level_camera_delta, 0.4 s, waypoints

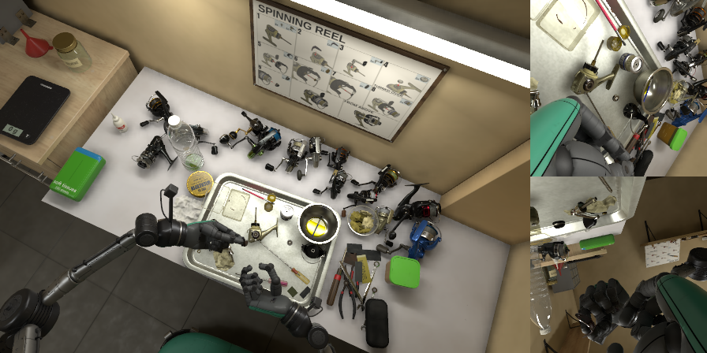R -26 866 107, -33 -42 84, -86 50 -9, 10, tips 17 29 107, 18 64 107, 6 44 74, -10 40 66, -22 39 59. L -63 859 163, 94 -6 -34, -20 -89 -42, 0, tips 16 -40 124, 16 -53 126, 6 -44 67, -10 -42 60, -21 -40 55. Base. Camera 1039, 0 93 36, 100 0 0

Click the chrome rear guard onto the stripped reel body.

R491493516498500500501t500499500i500500500m500500500r500500500l500500500 L502489494485486473500t501495499i501506499m500500500r500500499l500500500 B500500500
